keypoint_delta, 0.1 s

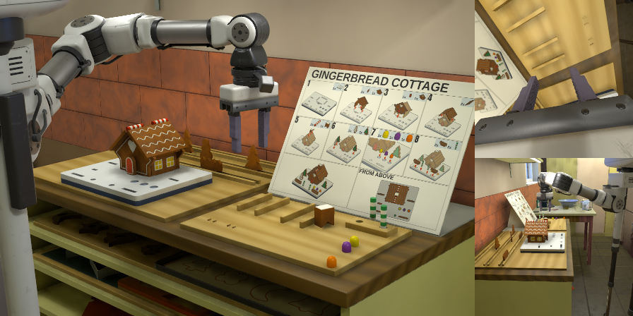R 16 361 1468, -1 100 0, -82 -1 -57, 54. Base. Camera 1360, -1 26 97, 100 2 0

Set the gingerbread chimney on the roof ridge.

R548509461504500497502501501 B500500500
